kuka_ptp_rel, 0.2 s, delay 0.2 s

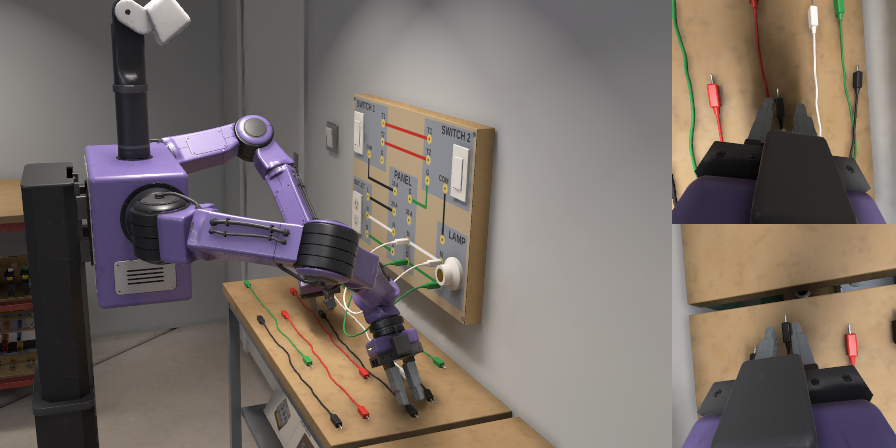R joints 92 42 58 99 29 104 -61, 511 -313 853, 14 -56 -81, -99 -10 -10, 24. L joints 106 13 42 100 51 89 -39, 496 179 856, 27 53 -81, 96 -24 16, 32. Torso joints 787. Camera -63 -1507 1563, 32 91 -27, 94 -33 2

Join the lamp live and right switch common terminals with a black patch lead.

R: PTP_REL {A1 -0.18, A2 -0.15, A3 0.00, A4 -0.33, A5 0.09, A6 -0.21, A7 0.01}
L: PTP_REL {A1 -0.23, A2 -0.12, A3 -0.01, A4 -0.41, A5 0.05, A6 -0.11, A7 -0.14}
